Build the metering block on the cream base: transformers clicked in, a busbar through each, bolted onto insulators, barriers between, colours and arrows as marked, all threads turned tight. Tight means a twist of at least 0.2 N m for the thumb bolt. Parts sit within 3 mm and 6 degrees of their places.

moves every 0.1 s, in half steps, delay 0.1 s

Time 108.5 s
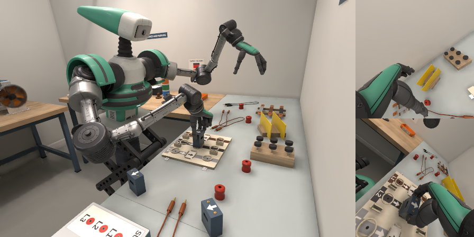C521 R521583433499600500547500588050t515513625i523578626m506578625r490543556l478542551e443558371 L583530476500600501412500547096t515512623i521394624m504394625r487393622l472396602e538540543

Rt500494500i500506500m500505500r500499501l500499501
Rt500496500i500504500r500499502l500500503
R500496500t500499500i500501500m500502500r500498506l500499503
R500478500i500499500r500499504l501497504
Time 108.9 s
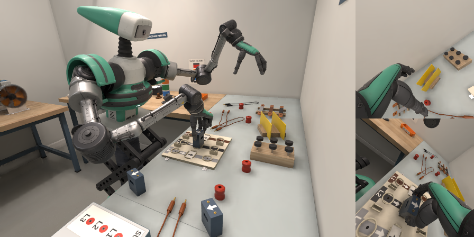C521 R521584432499600500547500588058t515509625i523583626m506582625r490542557l478541552e443558371 L583530476500600501412500547096t515512623i521394624m504394625r487393622l472396602e538540543

R499460499497500500500t500502500m500499500r500498504l501498505
R495458493492500503500t500502500r500498503l500500503
R492464485485500508500r500499503l500501503
R487474475475500513500l500500502
